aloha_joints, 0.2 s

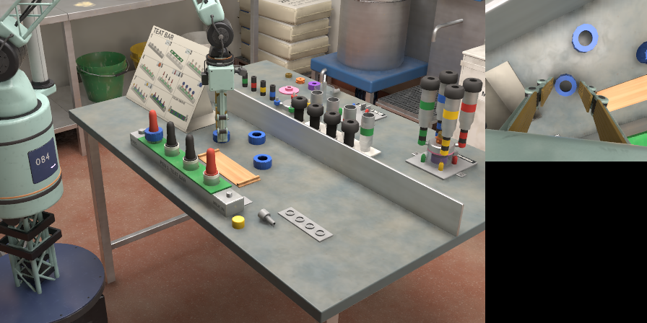R joints -30 41 117 0 22 0, 615 339 37, 0 0 -100, 50 -86 0, 70. Torso joints 123. Base. Camera 1461 -1376 939, -36 80 -47, 91 41 0
[-0.525, 0.711, 2.044, -0.003, 0.390, 0.003, 0.40, 0.123, 0.000, 0.000, 0.000]

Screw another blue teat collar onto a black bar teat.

[-0.526, 0.717, 2.046, -0.004, 0.379, 0.004, 0.40, 0.123, 0.000, 0.000, 0.000]
